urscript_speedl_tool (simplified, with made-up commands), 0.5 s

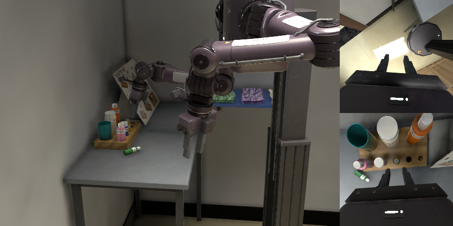R -181 569 1680, -26 96 4, 16 0 99, 34. L 55 456 1005, -12 98 12, 71 0 70, 41. Base. Camera 688, -1 32 95, 100 2 0

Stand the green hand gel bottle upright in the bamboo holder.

right: speedl(in_tool([-0.019, -0.018, -0.012, 0.08, 0.03, 0.30]), a=5)
right: rq_move(177)
left: speedl(in_tool([0.000, 0.000, 0.000, 0.00, 0.00, 0.00]), a=5)
left: rq_move(160)
set_base([0.000, 0.000, 0.000])
